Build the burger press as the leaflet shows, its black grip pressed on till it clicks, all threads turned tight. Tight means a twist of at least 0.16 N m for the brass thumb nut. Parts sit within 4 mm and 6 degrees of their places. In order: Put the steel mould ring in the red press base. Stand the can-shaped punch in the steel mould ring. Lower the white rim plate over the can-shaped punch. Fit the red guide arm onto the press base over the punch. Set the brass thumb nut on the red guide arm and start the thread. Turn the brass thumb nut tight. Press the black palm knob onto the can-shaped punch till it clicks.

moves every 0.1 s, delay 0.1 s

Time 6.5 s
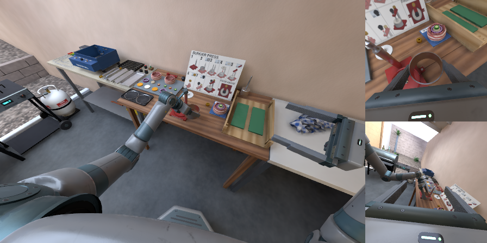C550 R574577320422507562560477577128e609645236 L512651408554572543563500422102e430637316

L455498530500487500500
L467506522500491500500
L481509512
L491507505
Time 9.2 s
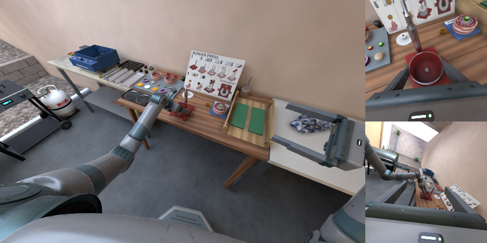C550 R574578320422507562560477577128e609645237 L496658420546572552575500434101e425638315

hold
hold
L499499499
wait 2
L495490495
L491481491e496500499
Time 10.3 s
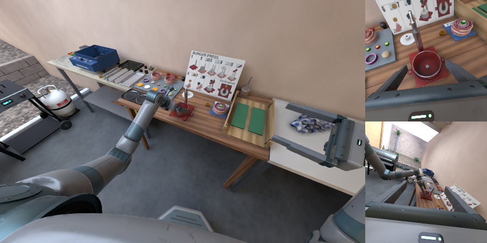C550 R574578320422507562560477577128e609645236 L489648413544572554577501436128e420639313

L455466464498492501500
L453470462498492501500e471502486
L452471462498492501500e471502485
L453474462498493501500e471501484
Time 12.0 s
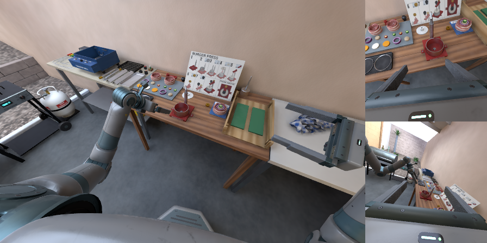C549 R574578321422507562560476577128e608645238 L462631393535574557585500447128e401639306

B530535484
L498500500 B534541482
B538545480
B541550478
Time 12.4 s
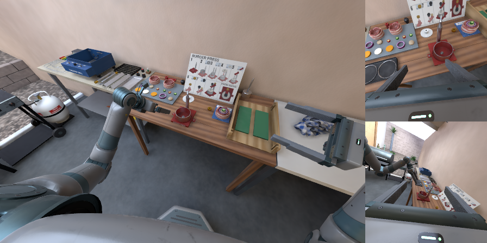C550 R574578321422507562560477577128e607645239 L462631393535574557585500447128e400639308

B544553477
B546555476
B547555475
B547555475
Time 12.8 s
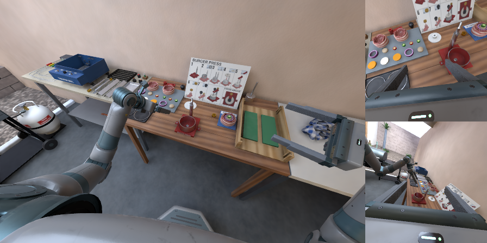C550 R574578320422507562560476577128e607645239 L462631393535574557585500447128e400639308

B545554476
B544553477
B541550478
B538546479
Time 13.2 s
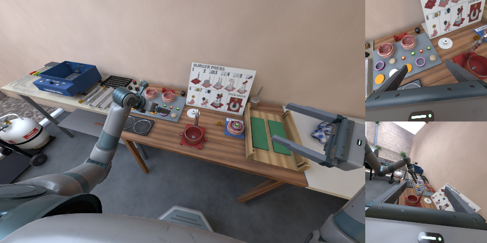C550 R574578320422507562560476577128e607645238 L462631393535574557585500447128e400639307

B533540482
B529535484
B524528487
B518522490
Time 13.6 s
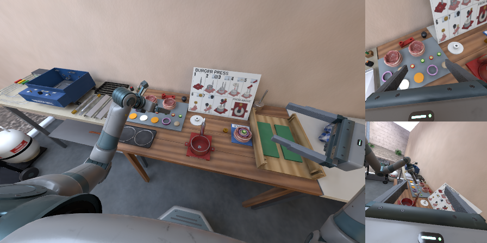C550 R574578320422507562559476577128e609645237 L463632392535574557585500447128e401639305

B511514494
B505507497
hold
hold
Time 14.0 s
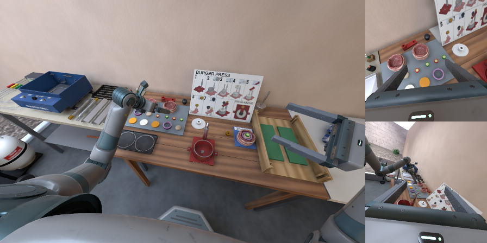C550 R574577320422507562559476577128e610645236 L463632392535574557585500447128e402639303

hold
hold
hold
hold
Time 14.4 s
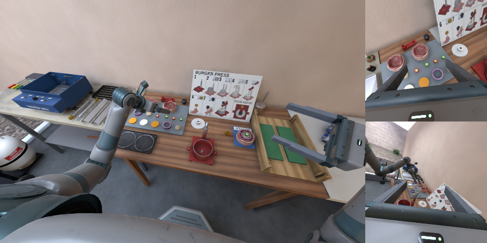C550 R574578320422507562559477577128e609645237 L462631393535574557585500447128e401639304

hold
hold
hold
hold
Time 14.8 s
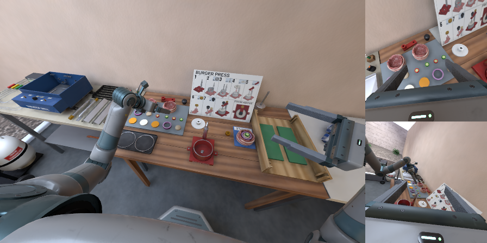C550 R574578320422507562560476577128e609645237 L462631393535574557585500447128e401639304

R512504505499503499460
R526509512497506498460
R542516523495510497460
R550521532493513496468
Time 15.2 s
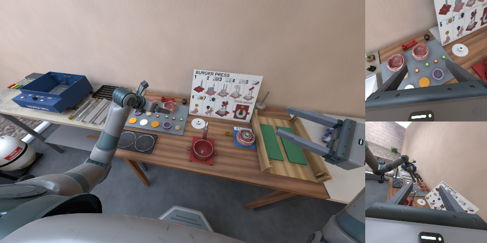C550 R581580323425510566563477574088e611644236 L462631393535574557585500447128e402639304

R552525541491516496500
R551527547490518495500e512491509
R548528551489520495500e509492514
R545527553489521495500
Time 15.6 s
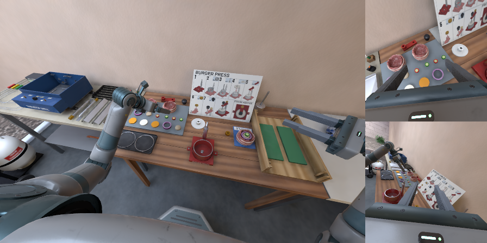C550 R597589338439520577574482564056e615641237 L462631393535574557585500447128e401639304

R542527554488522496500
R540527554488522497500
R538526553487522497500e504491528
R537526553487522498500
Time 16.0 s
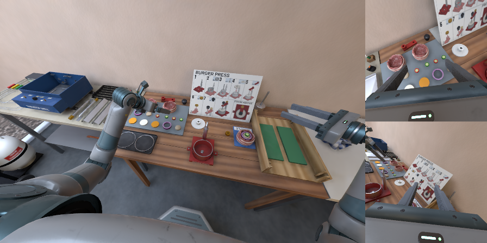C550 R609597353456531584585486550056e617638242 L462631393535574557585500447128e401639304

R536526553487522498500
R535526553487522499500
R535526553487522499500e496488543
R534526554487522500500e492487548
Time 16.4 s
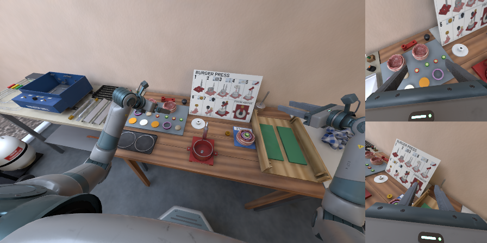C550 R623607372479546586596491528056e618634255 L462631393535574557585500447128e401639304

R533526556487522501500e489485552
R530526558487521502500e487482555
R526526560488520502500e485479557
R520526562489519503500e481477558
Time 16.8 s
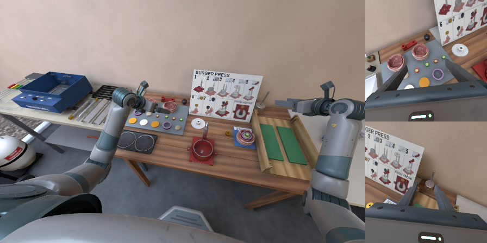C550 R633616390496558581600496507056e615629272 L462631392535574557585500447128e401639304

R511524563490517503500
R502522562492515503500e486469552
R497520553494511502500e494469540
R497518541496508501500e501473527
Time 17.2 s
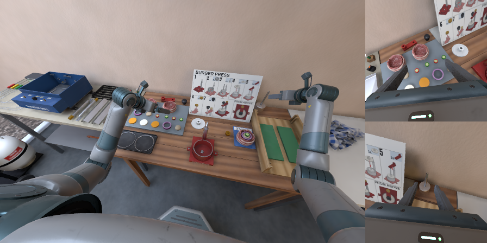C550 R636624410507566574600500491056e611620288 L462631392535574557585500447128e401639304

R499512525e502482516
hold
hold
hold
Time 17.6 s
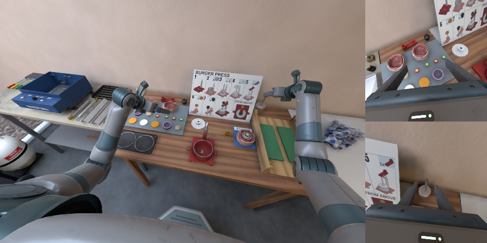C550 R636628416510568573599500487056e611616291 L462631392535574557585500447128e401639304

hold
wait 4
R499497498
hold
hold
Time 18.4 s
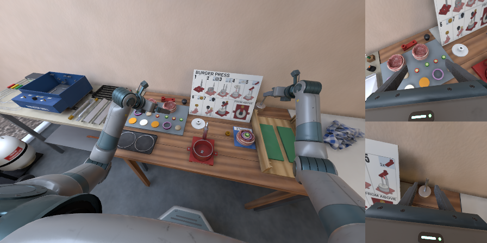C550 R636627416510568573599500487056e611616291 L462631392535574557585500447128e401639304

hold
hold
R501505507e502493505
R503512515e504488508
R505520523e500485514
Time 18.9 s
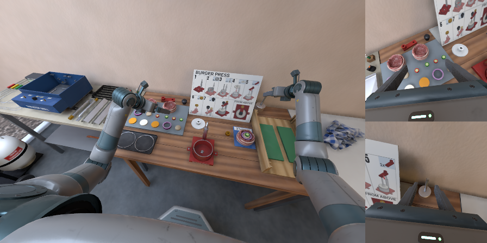C550 R636629418510568573599500487056e612614292 L462631392535574557585500447128e401639304

R505523526
R504522523
R502516517
R500509509
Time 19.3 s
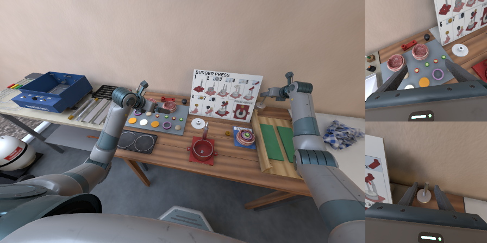C550 R638636426509568573599500487056e611610296 L462631392535574557585500447128e401639304

hold
hold
R500499499
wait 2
R499498499500501500460
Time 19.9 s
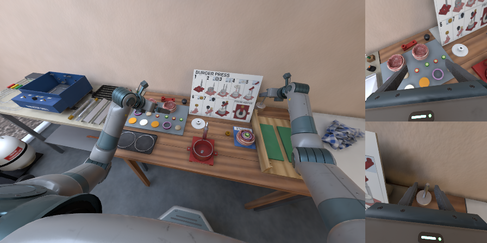C550 R638637427510568573599500487056e610610297 L462631392535574557585500447128e401639304

R499498499500501500460
R499498499500500500460
R500499499500500499480
hold
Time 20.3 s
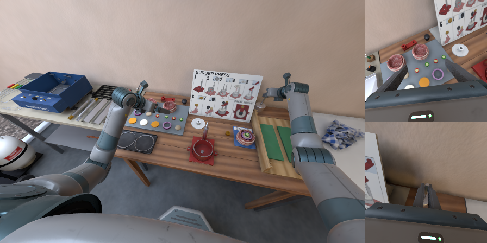C550 R638637427510568573599500486011e610610298 L462631392535574557585500447128e401639304

hold
R500497498500500500500
R500487499
R500474498500499500500
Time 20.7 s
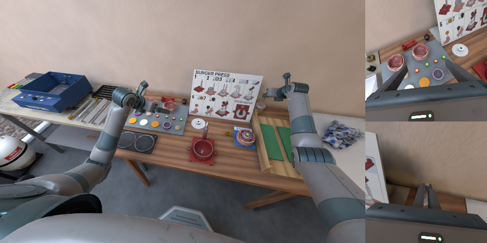C550 R638637427510568573599500486011e610610297 L462631392535574557585500447128e401639304

R498456496501497500500
R495444492501495500500
R491443484501493500500
R488449475501492500500
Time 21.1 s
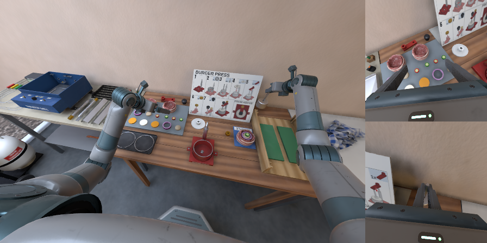C550 R637623425507568573600500491011e613605298 L462631392535574557585500447128e401639303

R483458464501491500500e515505483
R479465455501491500500
R475473445501489499500
R471479438501488500500
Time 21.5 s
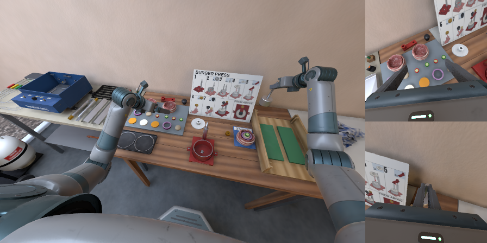C550 R631611413500568573600500500011e619608290 L462631392535574557585500447128e401639303

R469486433501487500500e519522458
R468491431500486500500e517522457
R467494431500486500500e515521456
R465496431500485500500e515519456
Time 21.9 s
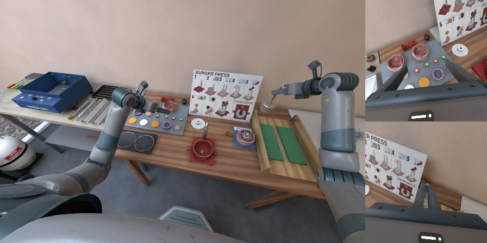C550 R621608392489568573599500514011e625615277 L462631392535574557585500447128e401639304

R462498432500485500500e513517456
R458498434500484500500e510516459
R453498438500484500500
R448498442500484500500
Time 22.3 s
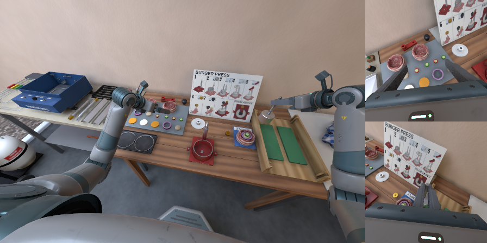C550 R610608374479568570596500529011e628619266 L462631392535574557585500447128e401639304

R443499447500484500500
R439499451500484500500
R435499457500484500500e491513493
R431498463501484500500
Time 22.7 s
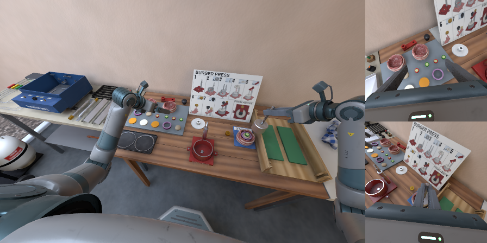C550 R590608356466568565589500546011e629624257 L462631392535574557585500447128e401639304

R428499469500484500500
R425498474500485501500
R424498478500485501500
R424498481500486501500e471511530
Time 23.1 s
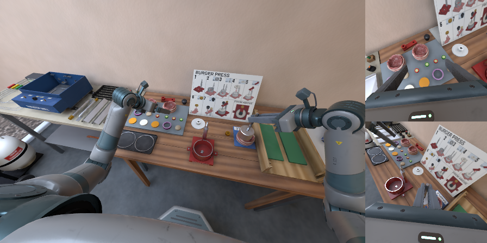C550 R567608348456568558580500560011e623627261 L462631392535574557585500447128e401639304

R424498484501486500500
R424498485501487500500e472505534
R424498486501487500500e477499534
R426500486500488501500e474499533
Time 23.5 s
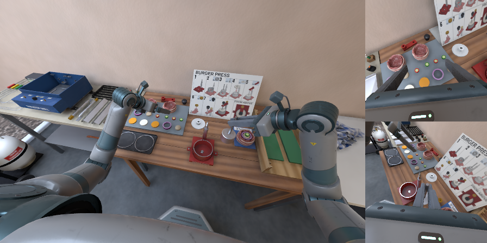C550 R543609344448568552570499571011e615629271 L462632392535574557585500447128e402639304

R431506487500489501500
R439514488500491501500
R456522490500493501500
R474526493
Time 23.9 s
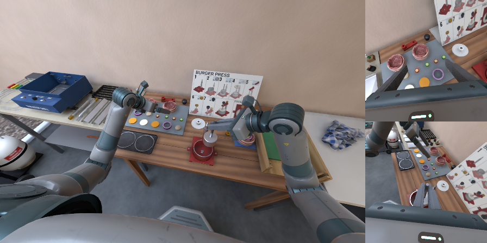C550 R524611341443568546563500578011e607630278 L462631392535574557585500447128e402639304

R490520496
R498511497500499500500
hold
hold
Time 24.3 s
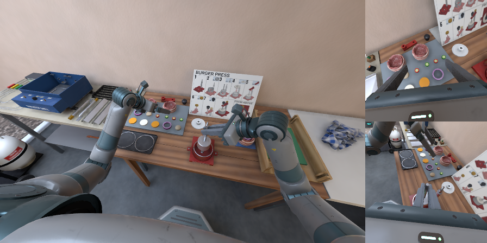C550 R520618340442568545561500579011e603635274 L462631392535574557585500447128e402639304

R500498499
hold
hold
R501511497
R502525496
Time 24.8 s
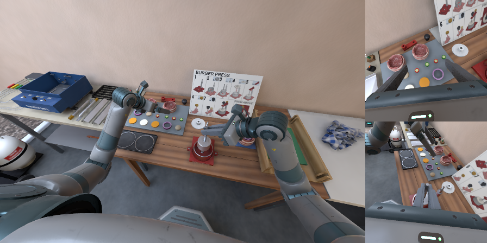C550 R520619340442568545561500580011e604635274 L462631392535574557585500447128e402639304

R502537496
R502538497
R502531498
R501521498
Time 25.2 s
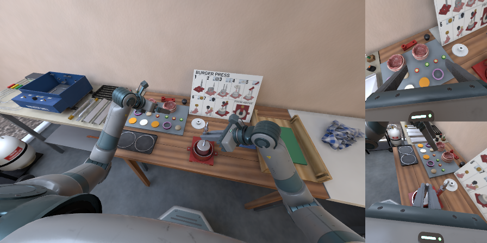C550 R520629339441568545561500580011e604639265 L462631392535574557585500447128e402639304

hold
R500503498
hold
hold
R500498499
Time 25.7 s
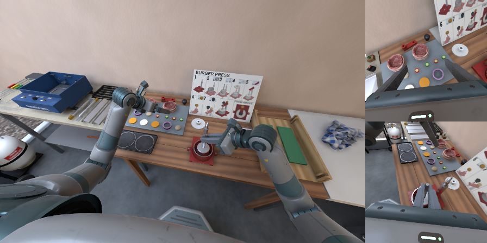C550 R520633339442568545561500580011e605641261 L462631393535574557585500447128e402639304

hold
hold
hold
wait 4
R500499499500500500540
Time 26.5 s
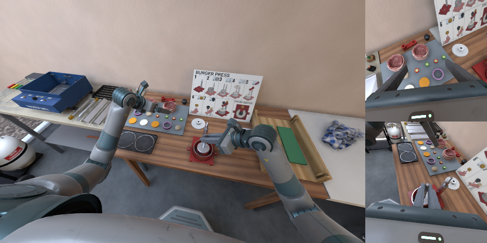C550 R520633339442568544561500580011e604641261 L462631392535574557585500447128e402639304

R500499499500500500540
R500499499500500500540
R500500499500500500519
hold
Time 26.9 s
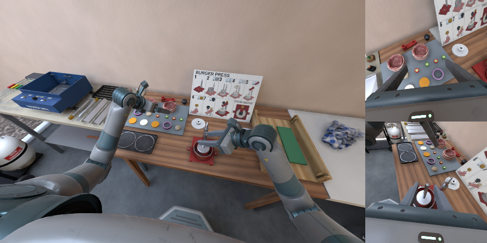C550 R520633339442568544561500580060e604641262 L462631393535574557585500447128e402639304

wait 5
R501499498
hold
hold
hold
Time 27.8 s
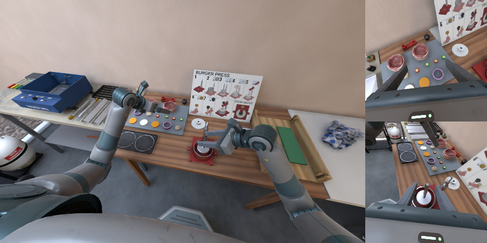C550 R520633339442568544561500580060e605641261 L462631393535574557585500447128e402639304

R502499498 L502499499500500500460
R508492493 L514503498500501500460
R517485487 L530508496500503500460
R532480478 L548514494499506501472
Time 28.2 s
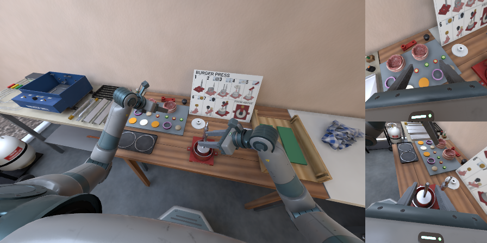C550 R522632338442568544561500580060e605641261 L464632392536574557585500447074e402639304

R545480473 L561518493499508501500e537508507
R557485478 L568520492498509501500
R564489489500500500500 L571521492498510501500
R568493504500505500500 L571521492499510501500
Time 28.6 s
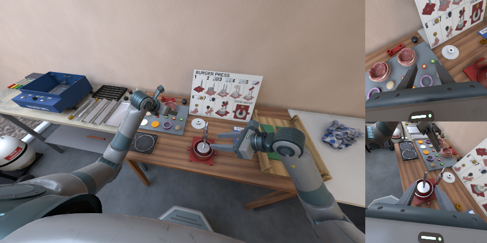C550 R538626331442568545561500579060e621633251 L486639390540576551579500439060e415642307

R570494516500510500500 L571522492499511501500e543503507
R569495523499517500500e523484475 L570523492499510501500e544503506
R567495525499521499500e516489481 L567522493499509501500e544502505
R563496525499524499500 L556522496499507501500
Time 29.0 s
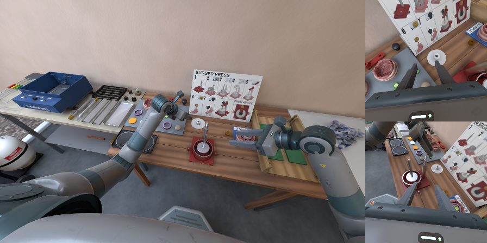C550 R560625337448568552572501570060e630627241 L508646388544577546572500431060e429643309

R560496524500526499500 L542521500
R556496523500526499500 L524515501
R554496522500527499500 L511508501
R552496523499526499500
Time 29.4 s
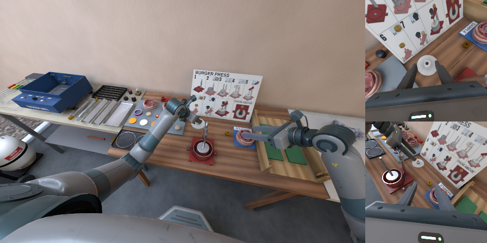C550 R579624345465569564588501547060e632625238 L519652388545578543569500428060e435643309

R552496523499526499500
R551496524499526499500
R552496525499526499500
R552496526500526499500
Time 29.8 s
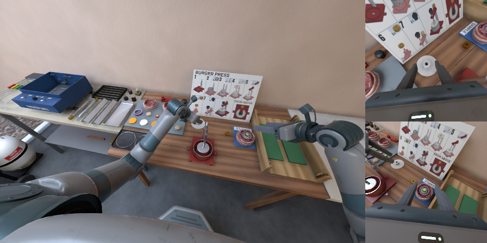C550 R597623352485570570598501520060e632625241 L520653388545578544569500428060e436643309

R553496529500526499500
R554496534500526499500
R554496538499525499500e489499539 L499499499500501500500
R548496538499520499500
